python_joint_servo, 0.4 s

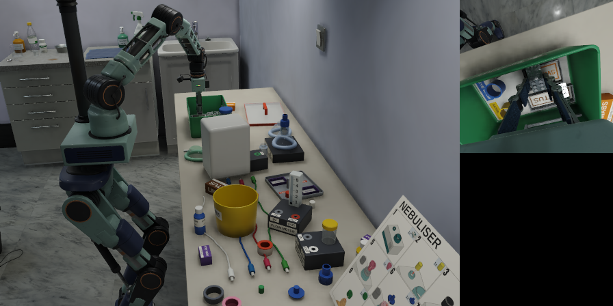R joints -41 52 25 83 -25 51 71, 348 481 45, 0 0 -100, -4 100 0, 36. Torso joints 347. Base. Camera 362 -1514 793, 6 90 -43, 100 -7 -2
arm.servo_j([-0.707, 0.900, 0.437, 1.449, -0.443, 0.894, 1.245])
arm.gripper.move(0.036)
torso.move(0.347)
base.move(0.000, 0.000, 0.000)

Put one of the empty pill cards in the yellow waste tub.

arm.servo_j([-0.698, 0.865, 0.449, 1.439, -0.425, 0.937, 1.228])
arm.gripper.move(0.031)
